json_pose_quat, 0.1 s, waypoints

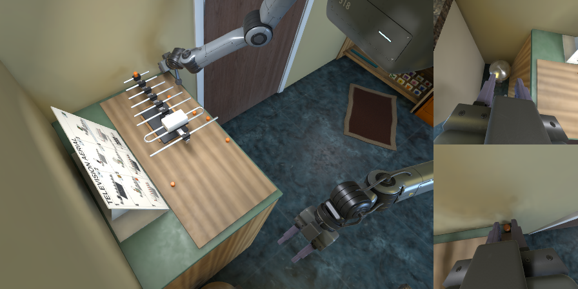R 410 -650 41, 15 -68 -72, -98 -22 0, 25. L 371 317 207, 63 11 -77, 17 -99 0, 44. Base. Camera 642 371 967, -25 -48 -84, -91 42 4
{"right": {"position": [0.410, -0.650, 0.041], "rotation": [0.234, 0.724, -0.580, 0.292], "gripper": 0.025}, "left": {"position": [0.371, 0.317, 0.207], "rotation": [0.029, -0.936, -0.080, -0.340], "gripper": 0.044}, "base": [0.000, 0.000, 0.000]}

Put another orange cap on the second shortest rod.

{"right": {"position": [0.411, -0.656, 0.026], "rotation": [0.232, 0.726, -0.577, 0.292]}, "base": [0.000, 0.000, -0.001]}
